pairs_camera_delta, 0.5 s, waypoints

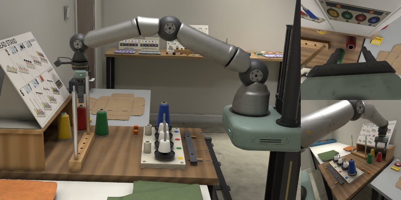R -288 -10 1541, -3 97 26, -23 -26 94, 71. Camera 1353, 2 -96 -27

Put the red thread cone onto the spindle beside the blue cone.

position x=-2 y=+53 z=+16 rotation rx=+0.0 ry=-0.1 rz=+0.0
